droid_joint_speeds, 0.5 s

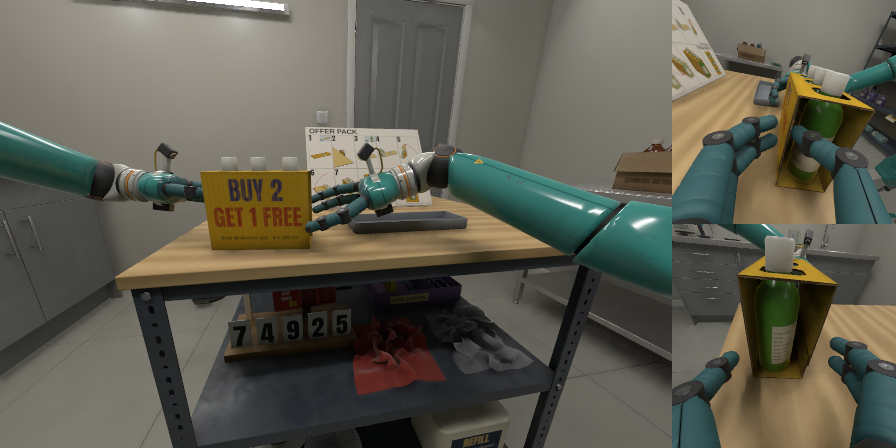R joints 69 33 -19 83 -82 67 -155, 584 18 835, 4 94 -34, 99 0 13, 100, tips 0 -59 146, 12 58 147, -12 58 147. L joints 97 63 -91 51 11 82 165, 620 190 862, -2 -99 -12, -99 0 15, 14, tips 0 16 145, 12 -15 147, -12 -15 147. Torso joints 352. Base. Head -2 15. Camera 184 -3 922, 97 -3 -26, -4 -100 0

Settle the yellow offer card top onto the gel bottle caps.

[-0.01, 0.22, 0.22, 0.10, 0.16, 0.22, 0.08, 0.20, 0.000, 0.000, 0.000, 0.000, 0.000, 0.000, 0.000, 0.000, 0.000, 0.00, -0.01, 0.00, -0.02, 0.00, 0.01, 0.00, 0.89, 0.000, 0.000, 0.000, 0.000, 0.000, 0.000, 0.000, 0.000, 0.000, 0.001, 0.000, 0.000, 0.000, 0.00, 0.00]
